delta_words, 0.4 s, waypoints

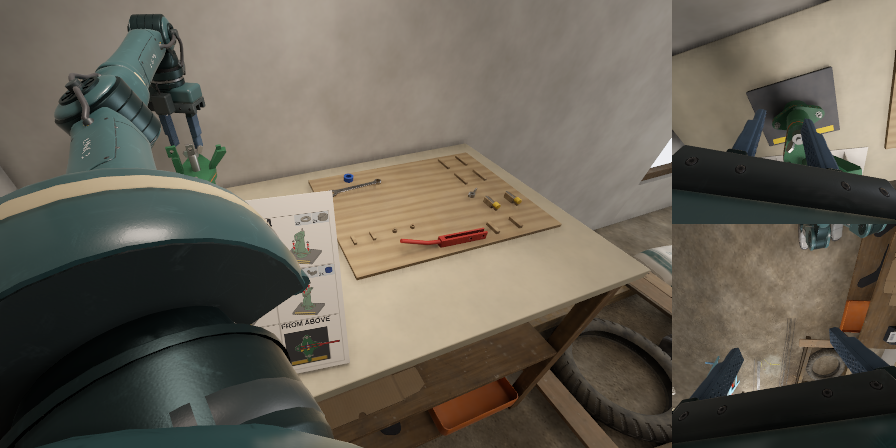R 489 188 -205, 0 100 0, -58 0 81, 110. L -332 328 673, 0 100 -1, 99 0 -15, 46. Base. Head 54 40. Camera 557, 0 64 76, 100 0 0

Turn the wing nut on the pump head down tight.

R right 0 L right 12 up 2 near 37 tipaway 0 open 1 B500500500 E500500
